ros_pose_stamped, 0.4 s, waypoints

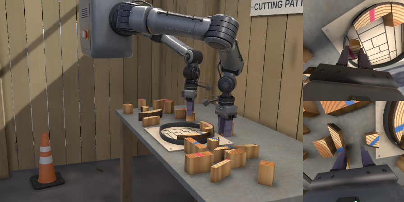R 429 -312 102, 0 -1 -100, 7 100 -1, 43. L 455 41 103, 0 0 -100, -63 -77 0, 29. Base. Camera -337 -1415 520, 36 91 -21, 93 -36 1
right_pose: {position: {x: 0.4292, y: -0.3123, z: 0.1024}, orientation: {x: 0.036, y: 0.999, z: -0.003, w: 0.001}}
right_gripper: {position: 0.0428}
left_pose: {position: {x: 0.4547, y: 0.0415, z: 0.1029}, orientation: {x: 0.942, y: -0.336, z: 0.002, w: 0.000}}
left_gripper: {position: 0.0293}
base: {forward: 0.0000, left: 0.0000, turn_left: 0.000}

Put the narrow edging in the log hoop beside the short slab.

right_pose: {position: {x: 0.4494, y: -0.3658, z: 0.1026}, orientation: {x: 0.044, y: 0.999, z: -0.002, w: 0.000}}
left_pose: {position: {x: 0.3629, y: -0.0413, z: 0.1021}, orientation: {x: 0.988, y: -0.154, z: 0.003, w: 0.000}}
left_gripper: {position: 0.0214}
base: {forward: 0.0001, left: -0.0001, turn_left: 0.000}
